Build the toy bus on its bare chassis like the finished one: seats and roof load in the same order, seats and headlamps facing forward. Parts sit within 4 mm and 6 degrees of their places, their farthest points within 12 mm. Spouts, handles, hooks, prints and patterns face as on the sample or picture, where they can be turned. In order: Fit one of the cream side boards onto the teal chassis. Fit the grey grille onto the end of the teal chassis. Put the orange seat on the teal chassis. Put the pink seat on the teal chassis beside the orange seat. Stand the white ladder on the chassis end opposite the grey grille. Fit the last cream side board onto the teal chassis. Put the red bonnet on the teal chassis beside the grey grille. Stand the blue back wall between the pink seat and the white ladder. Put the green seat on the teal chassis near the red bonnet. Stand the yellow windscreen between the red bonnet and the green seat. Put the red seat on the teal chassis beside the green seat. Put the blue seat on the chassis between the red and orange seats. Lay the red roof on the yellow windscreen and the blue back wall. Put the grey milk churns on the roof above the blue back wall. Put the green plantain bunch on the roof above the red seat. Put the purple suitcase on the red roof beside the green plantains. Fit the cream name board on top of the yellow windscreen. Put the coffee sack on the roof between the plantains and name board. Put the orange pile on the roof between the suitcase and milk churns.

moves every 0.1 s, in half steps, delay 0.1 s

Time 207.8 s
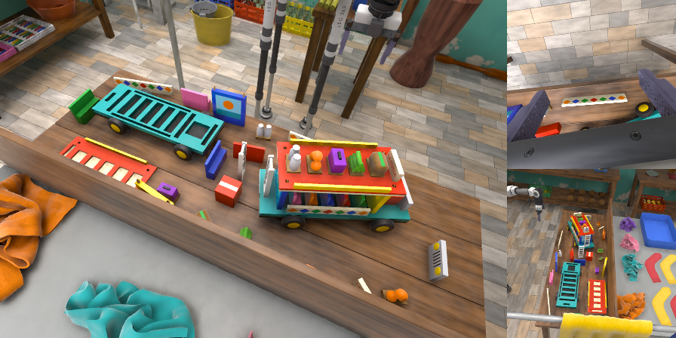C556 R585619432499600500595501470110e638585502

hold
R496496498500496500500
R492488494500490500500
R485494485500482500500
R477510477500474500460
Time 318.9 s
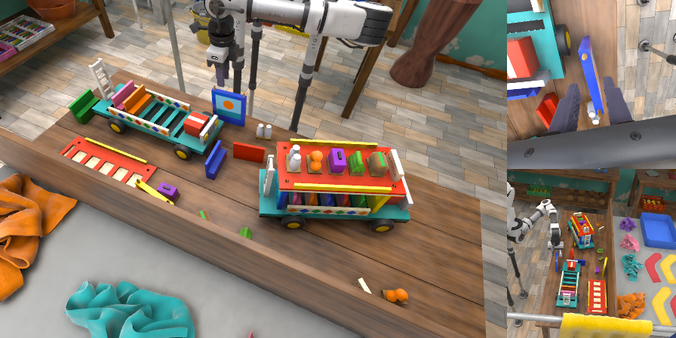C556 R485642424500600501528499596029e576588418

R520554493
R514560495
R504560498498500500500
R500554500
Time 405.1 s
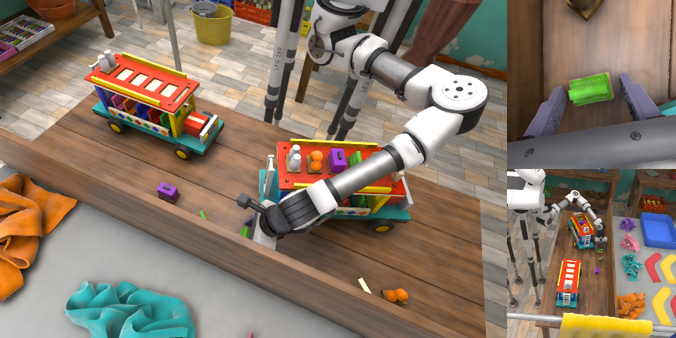C556 R503678315456589509519500598066e602590350

hold
R500500500
R500500500500500500460
R500500500500500500460
R500500500500500500460
hold
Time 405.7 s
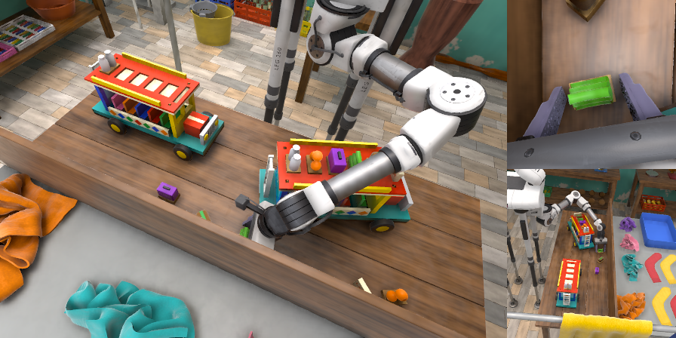C556 R502679315456590509519500598066e602591350

hold
R500500500500500500460
R500500500500500500490
R500500500500500500490
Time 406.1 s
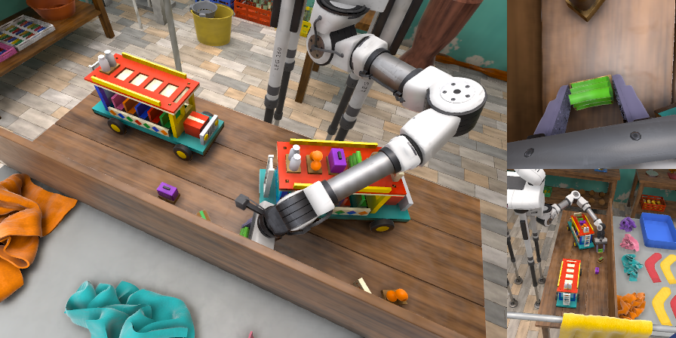C556 R502679316456590509519500598050e602591350

R500500500500500500490
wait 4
R500482500
R500460500
R500430500
R500408500
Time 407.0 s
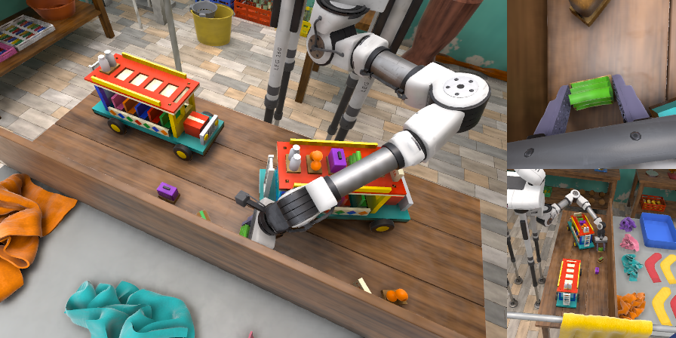C556 R502673316456590508519500598050e602589351

R498392504
R494386510
R487386516e507464518
R483394521e510488510
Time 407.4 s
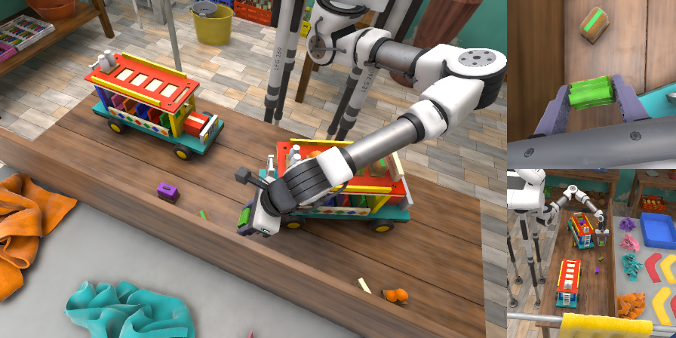C556 R502651317456590508519500598050e604578355

R475416533500502500500e506500504
R464438549500504500500e496506496
R447458570500506500500e486504489
R437470586500506502500e475498485
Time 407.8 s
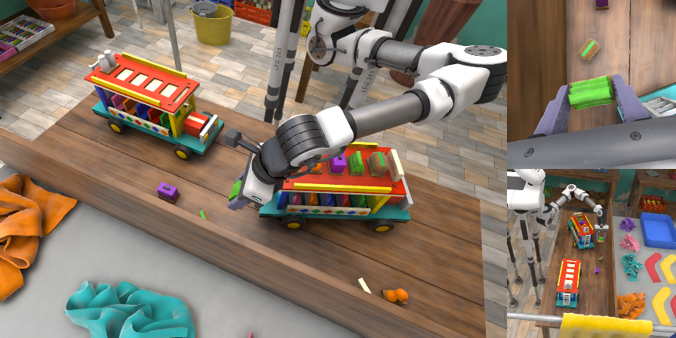C556 R496634325457590509521500598050e605577356

R432478591500506500500e467502479
R432478593500506500500e457496478
R432478593502506500500e451500476
R432478593500506502500e443500476
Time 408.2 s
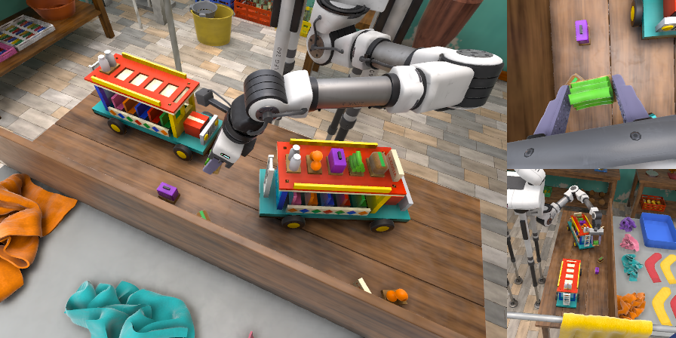C556 R482629345457590511525500597050e598576352

R430478593500506502500e435496475
R430478593500508500500e425506471
R432478593500508500500e419498477
R432480593500506502500e415500481
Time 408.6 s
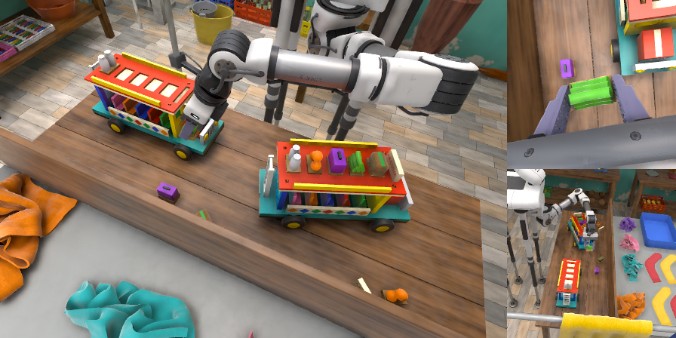C556 R467624365458590513530500595050e584576347

R432480593500506502500e409498484
R432480593502506500500e402496490
R430484593500506500500e394504494
R430490593500506500500e390502502
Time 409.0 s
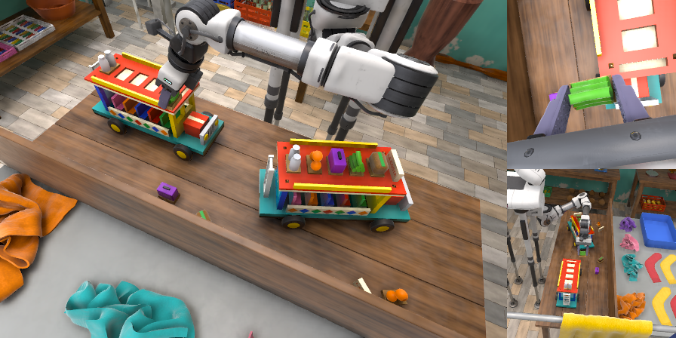C556 R453620384458590515534500594050e565575343

R432496591500506502500e397492512
R436502588500506502500e401500514
R447514574e412522511
R460524554500504500500e430524509
